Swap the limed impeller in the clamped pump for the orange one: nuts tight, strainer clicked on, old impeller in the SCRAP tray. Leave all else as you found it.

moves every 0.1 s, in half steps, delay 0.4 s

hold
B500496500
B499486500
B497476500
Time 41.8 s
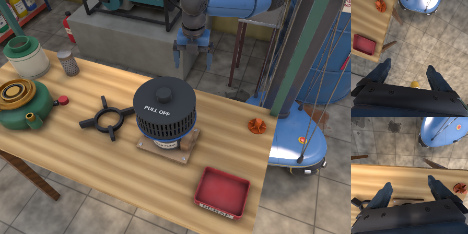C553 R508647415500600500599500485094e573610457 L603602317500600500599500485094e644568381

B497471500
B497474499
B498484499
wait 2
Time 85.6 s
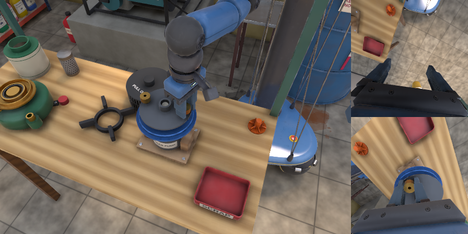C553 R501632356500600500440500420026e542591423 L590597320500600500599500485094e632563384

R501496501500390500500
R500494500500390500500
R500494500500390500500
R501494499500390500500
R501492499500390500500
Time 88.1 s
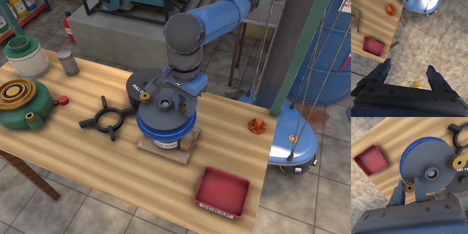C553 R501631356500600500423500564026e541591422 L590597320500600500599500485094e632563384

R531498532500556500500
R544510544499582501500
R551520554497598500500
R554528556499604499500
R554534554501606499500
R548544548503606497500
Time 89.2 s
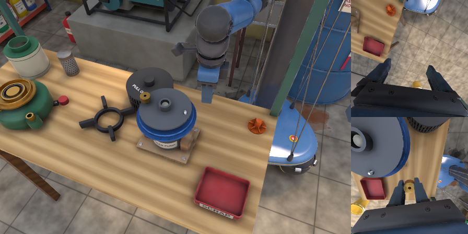C553 R518639373500600500531500595026e555602441 L590597320500600500599500485094e632563384

R515578517500606500500
R509576511500602500500
R506564505499586499500
R503548503499566499500
R500532500500538500500
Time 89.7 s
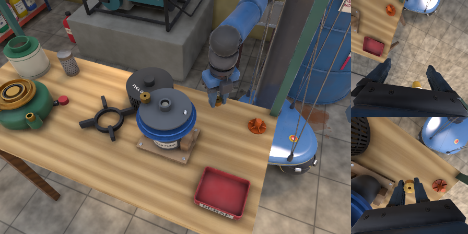C553 R527657382500600500597500525026e562605453 L590597320500600500599500485094e632563384

R500520500499512501514
R500510500
R501502501500500500500
hold
hold
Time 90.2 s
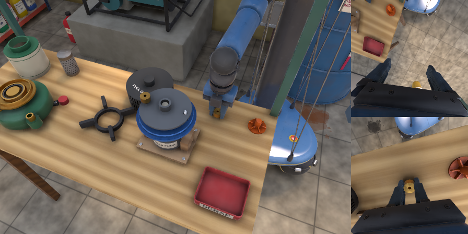C553 R528673384501600500590499456026e563605455 L590597320500600500599500485094e632563384

hold
hold
R499476501
R499450501500506500504
R500430500500538500500
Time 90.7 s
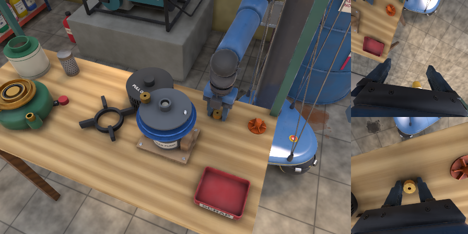C553 R528675384500600500590500456040e563605455 L590597320500600500599500485094e632563384

R499420499500574500500
R491410497501594499500
R483406495501602499500
R470410491501604499500
R457418487500604500500
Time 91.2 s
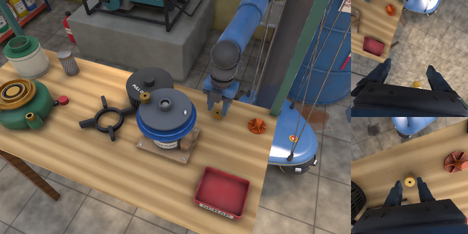C553 R528665383500600499584500445044e563605456 L590597320500600500599500485094e632563384

R439430481496604502500
R427442475489602503500
R421448475486600503500
R419450475487600502500
R417454474489602500500
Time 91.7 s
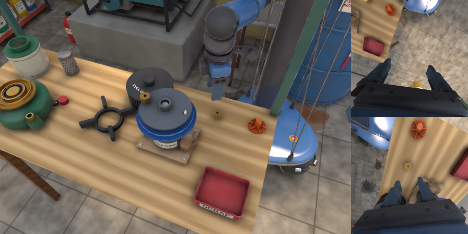C553 R521641382500600499505499400044e559604449 L590597320500600500599500485094e632563384

R416456473489602498500
R414460474491604495500
R413466476495604490500
R414484477501600487500
R423504480508594486500
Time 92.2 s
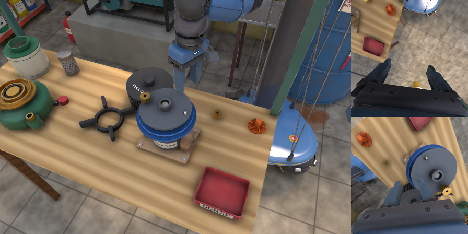C553 R502628375494599491427490432044e548600439 L590597320500600500599500485094e632563384

R449528487508582488500
R474544495507564493500
R493544499504536496500
R500534500
R503528503499502501500
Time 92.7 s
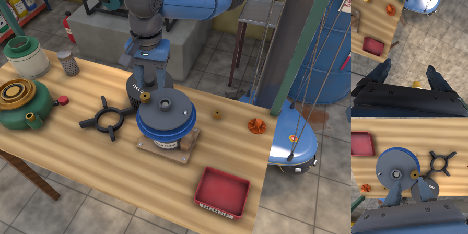C553 R477621368497600496405498530044e530588425 L590597320500600500599500485094e632563384

R501526501499500501460
R500516500500500500460
R500506500500500500460
hold
hold
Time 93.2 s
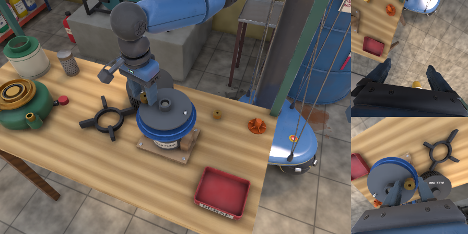C553 R473631367500600500419500558044e528586424 L590597320500600500599500485094e632563384

R501498501500500500471
hold
hold
hold
hold
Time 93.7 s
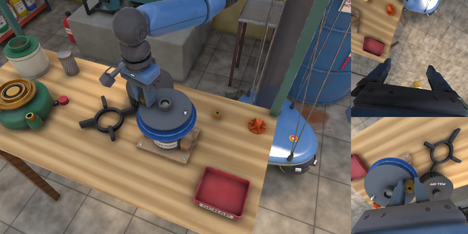C553 R473633367500600500419500558027e528586424 L590597320500600500599500485094e632563384

R501498501500452500500
R501498499500404500500
R501498499500388500500
R501498501500388500500
R501498501500388500500
R501498501500386500500
R501498501500386500500
R501498501500388500500
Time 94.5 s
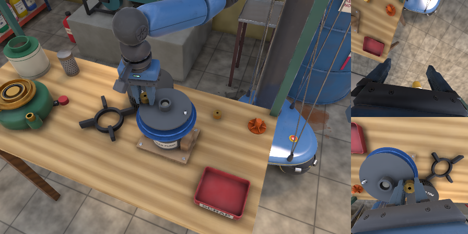C553 R473633367500600500400500506026e528586424 L590597320500600500599500485094e632563384

R500498500500388500500
R500498500500386500500
R499498501500386500500
R499498501500388500500
R499498501500388500500
